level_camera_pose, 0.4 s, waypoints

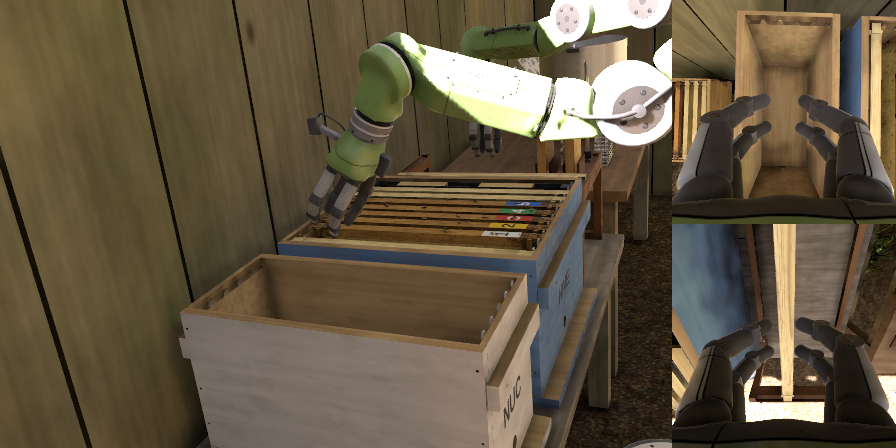R 320 445 1676, 0 100 -2, 46 1 89, 25, tips 18 -20 146, 18 21 147, -18 21 147, -18 -21 147. L -51 339 997, -44 87 23, 46 0 89, 30, tips 18 23 147, 18 -23 146, -18 -23 147, -18 23 146. Base. Camera 1276, -5 33 94, 99 13 0
R580611669500600498546501589025t500500500i500500500m500500500r500500500 L487585499456587523546500589030t500500500i500500500m500500500r500500500 B500500500

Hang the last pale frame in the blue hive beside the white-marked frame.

R580626670500600500546500589025i500501500m500501500r500500499 Lr500499500
